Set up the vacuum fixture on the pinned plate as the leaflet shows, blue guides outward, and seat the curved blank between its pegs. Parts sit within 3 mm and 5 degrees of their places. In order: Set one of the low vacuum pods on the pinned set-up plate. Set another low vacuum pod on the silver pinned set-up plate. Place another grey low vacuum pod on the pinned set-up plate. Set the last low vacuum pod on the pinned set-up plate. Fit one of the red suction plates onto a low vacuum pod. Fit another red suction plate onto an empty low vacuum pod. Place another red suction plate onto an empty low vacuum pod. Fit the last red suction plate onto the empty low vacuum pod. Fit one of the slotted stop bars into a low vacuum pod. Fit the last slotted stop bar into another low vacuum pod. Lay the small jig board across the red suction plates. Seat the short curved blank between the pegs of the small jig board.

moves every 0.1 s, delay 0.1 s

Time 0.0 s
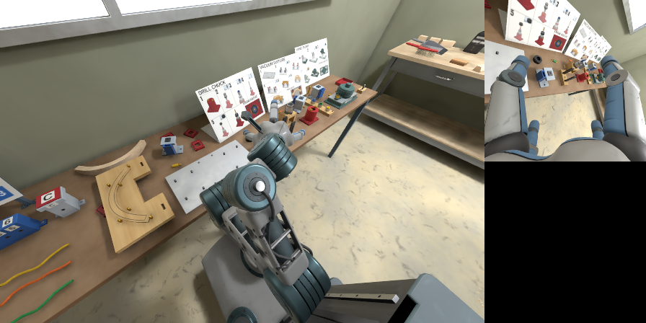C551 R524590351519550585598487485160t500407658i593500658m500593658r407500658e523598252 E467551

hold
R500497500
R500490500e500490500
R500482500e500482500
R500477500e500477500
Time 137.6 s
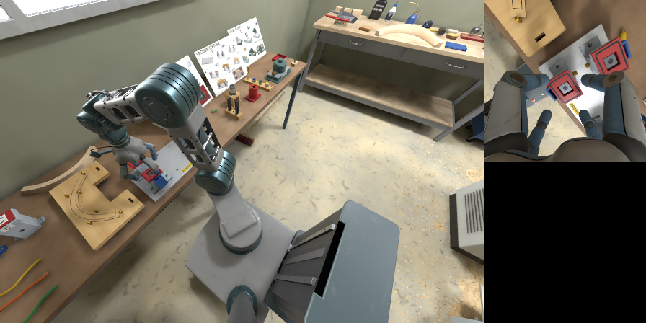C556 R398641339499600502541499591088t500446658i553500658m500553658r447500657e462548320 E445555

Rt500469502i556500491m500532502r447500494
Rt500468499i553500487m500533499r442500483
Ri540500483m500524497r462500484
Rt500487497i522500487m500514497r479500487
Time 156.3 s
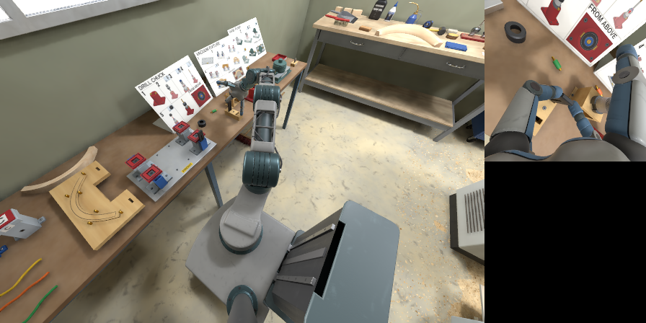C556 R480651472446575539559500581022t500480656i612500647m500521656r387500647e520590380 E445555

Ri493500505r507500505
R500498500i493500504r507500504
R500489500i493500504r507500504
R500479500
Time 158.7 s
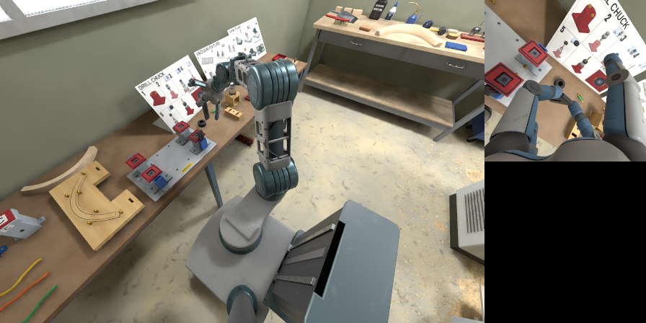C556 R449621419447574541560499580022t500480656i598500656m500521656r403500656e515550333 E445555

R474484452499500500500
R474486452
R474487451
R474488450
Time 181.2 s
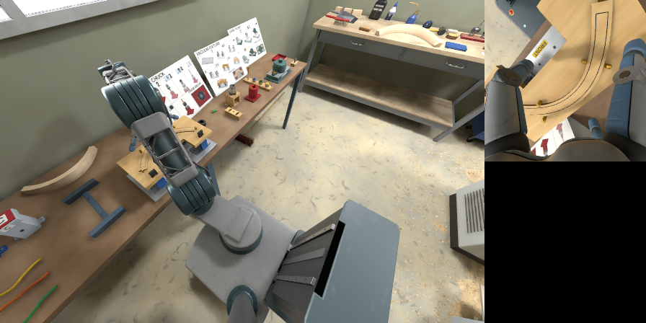C556 R400632381506600496419507559150t500415658i623500639m500584658r376500638e439555327 E445555

R500483500
R500493500
hold
hold
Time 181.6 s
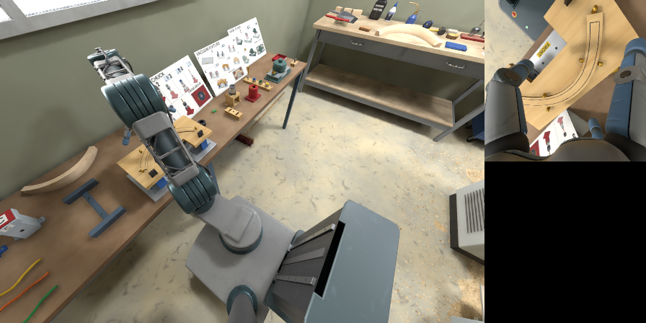C556 R400625381506600496419507559150t500415658i624500639m500584658r376500638e439555326 E445555

R500500500 B497500504
B489500517
B478499535
R500498497 B468498551
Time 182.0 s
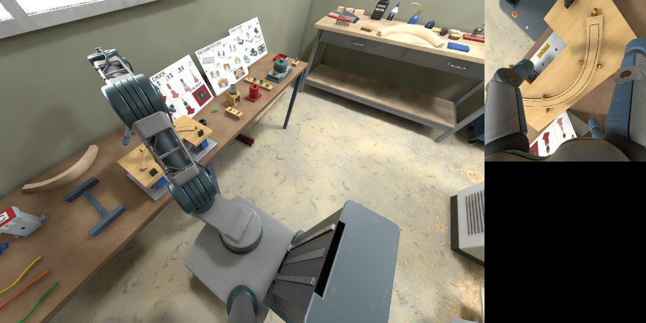C556 R400626381506600496419507559150t500415658i624500639m500584658r376500638e440555324 E445555

B461498560
R500500499 B458498563
B459498563
R500500500 B463498557
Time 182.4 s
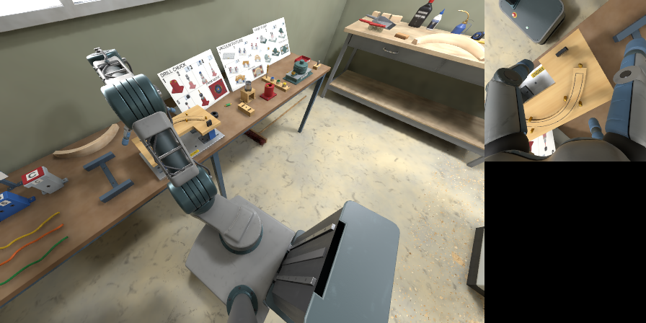C556 R399626381506600496419507559150t500415658i624500639m500584658r376500638e440555323 E445555

B471498544
B481499527
R500501503 B493500510
R501501503 B506500507
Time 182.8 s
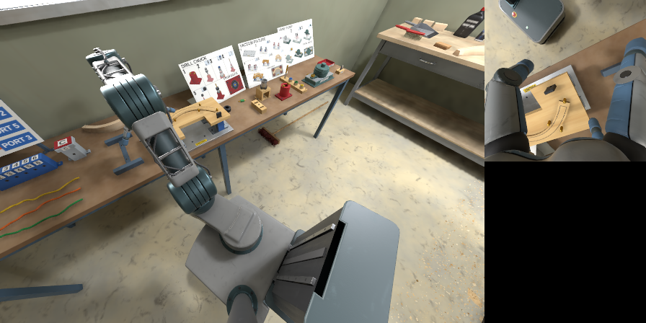C556 R399625381506600496419507559150t500415658i624500639m500584658r376500638e439555327 E445555

B520500517
R498501500 B533501533
B544502546
R497501499 B553502553
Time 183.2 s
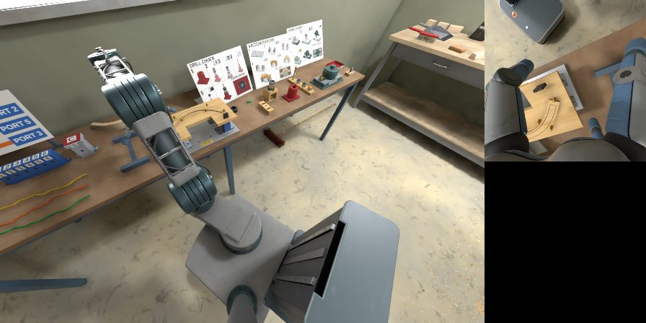C556 R399625381506600496419507559150t500415658i624500639m500584658r376500638e436555327 E445555

B558503556
B560503559
B559503557
B555503552
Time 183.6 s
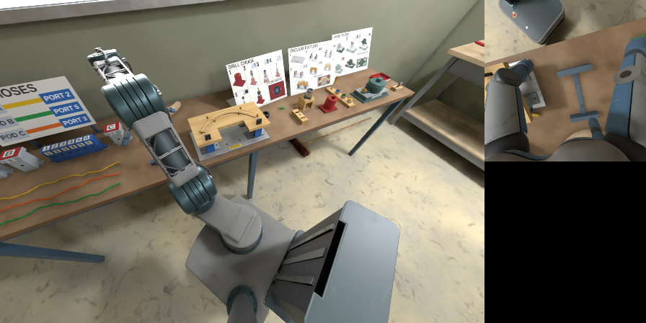C556 R399626381506600496419507559150t500415658i624500639m500584658r376500638e435555327 E445555

B547502545
B537501534
B525501523
B512500511
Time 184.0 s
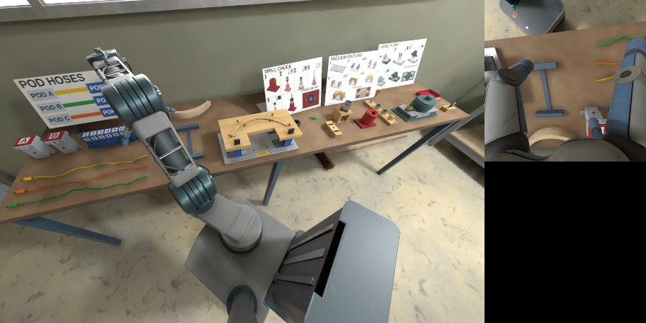C556 R400626381506600496419507559150t500415658i624500639m500584658r376500638e438555326 E445555

R503499500 B508500497
B517500482
B531499469
R497503503 B544499459
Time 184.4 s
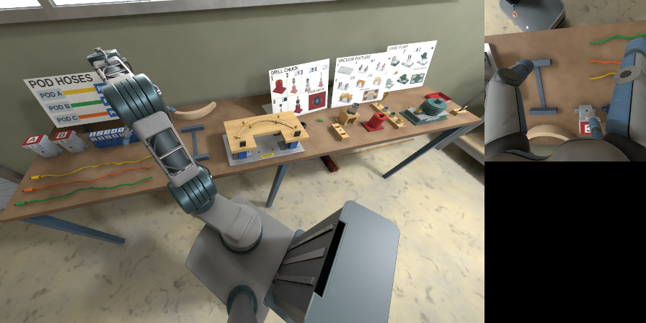C556 R399625381506600497419507559150t500415658i624500639m500584658r376500638e438555329 E445555

R500501502 B553498453
B557498449
B557497447
B554498452
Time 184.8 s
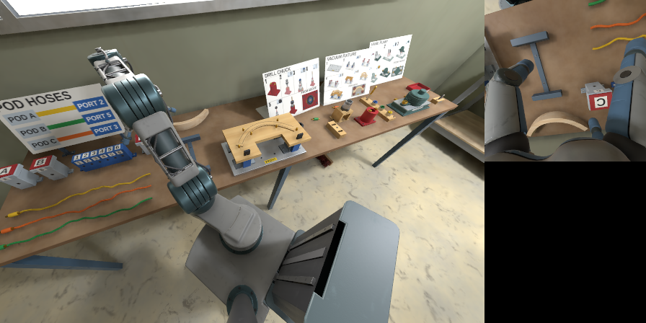C556 R400626381506600496419507559150t500415658i624500639m500584658r376500638e438555330 E445555

B547498459
B536499469
B522499480
hold
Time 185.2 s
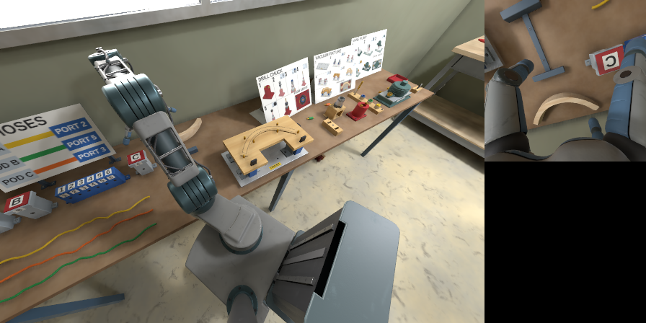C556 R400626381506600496419507559150t500415658i624500639m500584658r376500638e440555327 E445555

R500498497
hold
hold
R500501501
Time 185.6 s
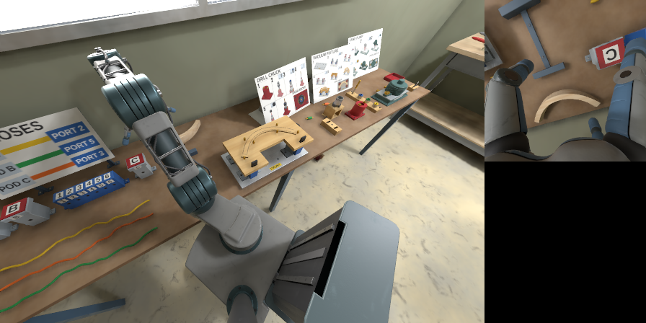C556 R400625381506600496419507559150t500415658i624500639m500584658r376500638e439555327 E445555

hold
hold
hold
Rm500501500
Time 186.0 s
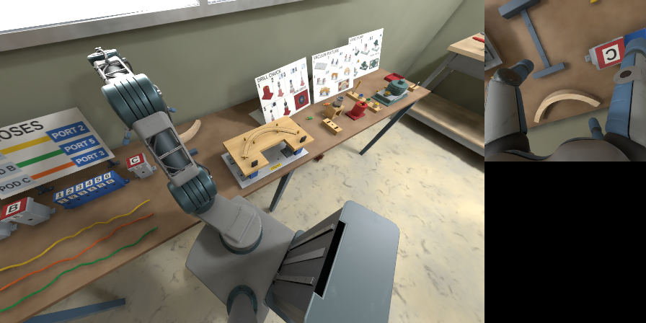C556 R400626381506600496419507559150t500415658i624500639m500584658r376500638e439555326 E445555

Rt500499500i496500504m500502500r505500504
Rt500496500i486500511m500505500r515500511
Rt500493500i476500516m500507500r524500516
Rt500493500i474500516m500507500r526500516
Ri481500510m500505500r519500510
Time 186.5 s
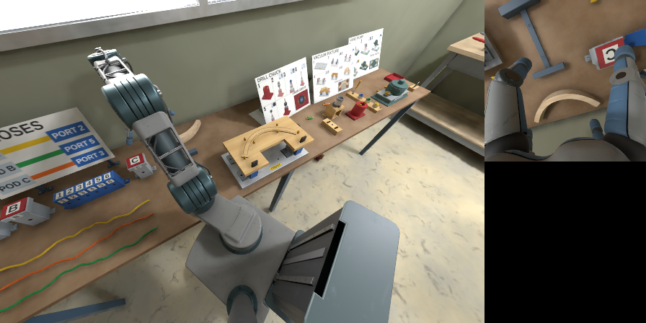C556 R400626381506600496419507559160t500408658i604500653m500591658r396500652e439555327 E445555

hold
hold
hold
R501507508t500507500i492500500m500493500r508500500
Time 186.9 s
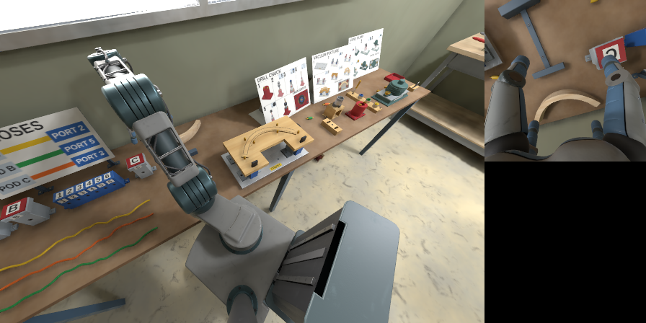C556 R400626381506600496419507559160t500407658i594500657m500594658r407500657e439555326 E445555

R503516517501499501500t500512500i487500500m500488500r513500500
R505526528501495501500i488500500r512500500
R507532534501490502500t500510500i489500500m500490500r512500500
R507537536501486503500t500511500i488500500m500489500r512500500
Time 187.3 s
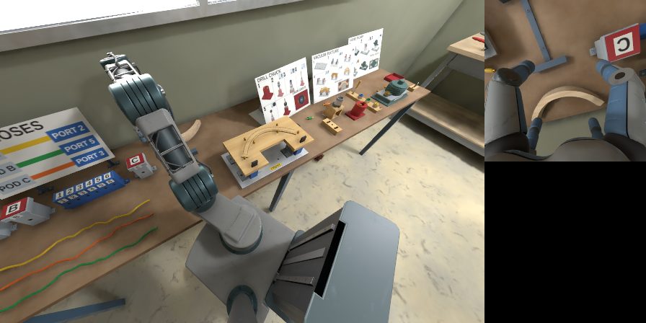C556 R402636392505600497415505552143t500419658i581500658m500582658r420500658e439559335 E445555

R508539535501484503500t500511500i489500500m500489500r512500500
R508539533501484503500t500510500i489500500m500490500r512500500
R507538530502485503500t500510500i489500500m500490500r512500500
R505532522502489502500t500511500i489500500m500489500r512500500
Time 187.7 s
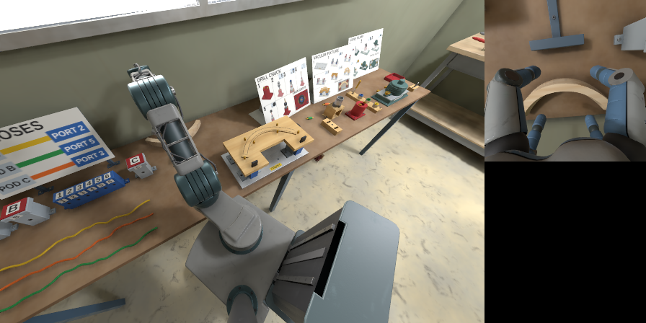C556 R405652406502600499405502532119t500432658i568500658m500570658r434500658e440566347 E445555

R503522513501493502500t500511500i489500500m500489500r512500500
R501511506t500511500i489500500m500489500r512500500
Rt500511500i488500500m500489500r512500500
R500500500t500510500i489500500m500489500r505500500
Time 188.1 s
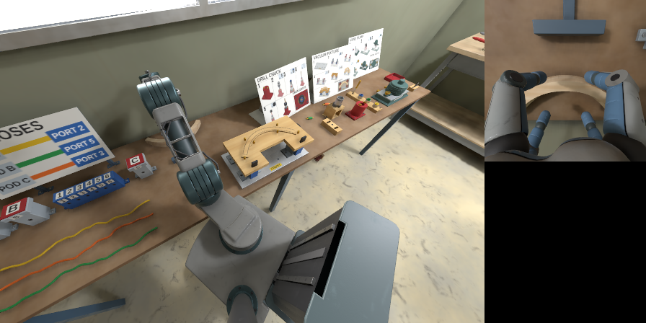C556 R406659409500600500403500526092t500446658i556500658m500557658r447500658e440569351 E445555

Rt500505500i495500500m500495500r505500500
Rt500503500i495500500m500495500
Rt500503499i497500499m500497499r504500499
Rt500501500i498500500m500498500r502500500
Ri499500500m500497500
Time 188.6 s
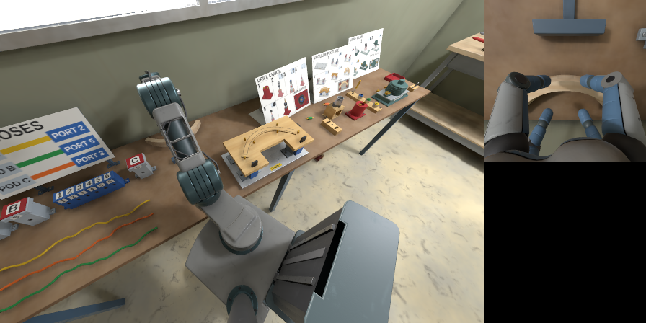C556 R406659409500600500403500526077t500452658i548500658m500548658r453500658e440569351 E445555

Rm500498500
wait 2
R500512500
R500524500
R500533500
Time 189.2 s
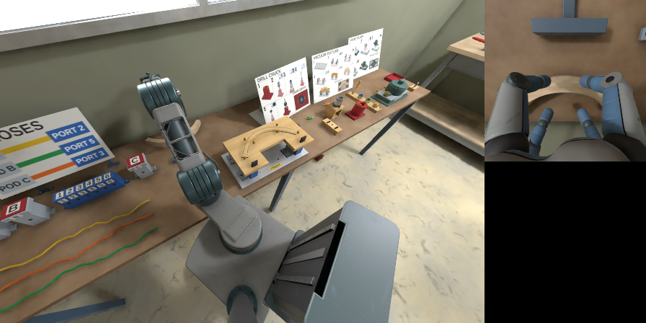C556 R406664409500600500403500526077t500452658i548500658m500548658r453500658e439571352 E445555

R500534500
R500528500
R500519500
R500509500
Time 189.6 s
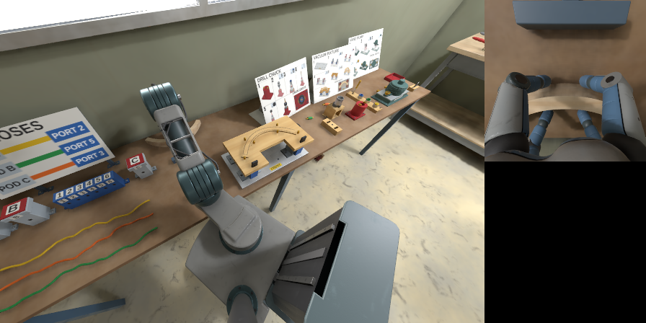C556 R406675409500600500403500526077t500452658i548500658m500548658r453500658e438576355 E445555

R500503500
hold
Rt500507500i494500500m500494500r506500500
Rt500513500i488500500m500488500r512500500
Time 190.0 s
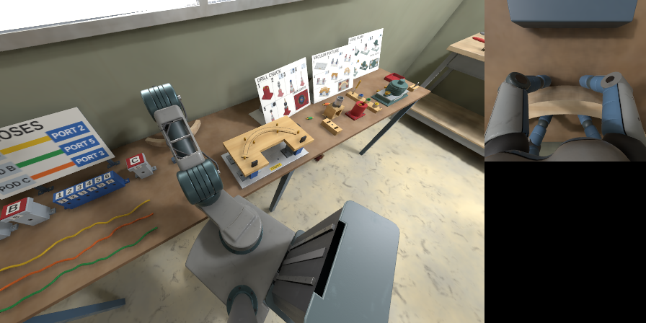C556 R406676409500600500403500526075t500453658i547500658m500547658r454500658e438576355 E445555

Rt500513500i488500500m500488500r512500500
Rt500507500i489500500m500489500r507500500
Rt500500499i498500500m500494500r506500500
Rt500507498i493500498m500494498r507500498
Rt500515494i482500493m500484493r518500493
